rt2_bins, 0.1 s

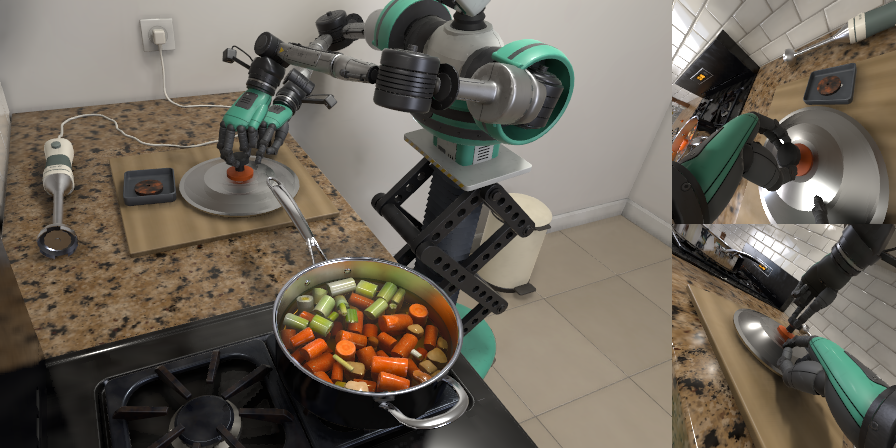R 454 -118 927, 35 30 -89, 68 57 46, 0, tips 33 78 95, 29 110 122, 5 40 64, -10 37 59, -22 37 54. L 542 -28 998, 0 1 -100, -82 -58 0, 31, tips 15 -23 124, 24 -70 125, 5 -69 125, -10 -41 58, -21 -40 53. Base. Camera 800 932 1521, -38 -73 -57, -91 42 7

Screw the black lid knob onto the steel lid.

0 128 128 128 128 128 128 255 128 128 128 128 128 128 128 128 128 128 128 128 128 128 128 128 128 128 127 127 89 212 128 129 129 128 128 128 128 127 129 128 128 128 128 128 128 128 128 128
